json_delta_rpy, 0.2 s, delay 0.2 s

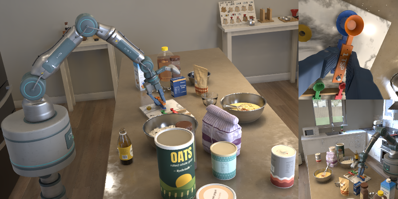R 684 159 58, 29 12 -95, 90 30 32, 18. Base. Camera 620 -1702 853, -1 92 -39, 99 -3 -10

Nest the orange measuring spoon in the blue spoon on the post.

{"arm": {"position": {"x": 0.1, "y": 0.0, "z": -0.9}, "grip": 0.15}}
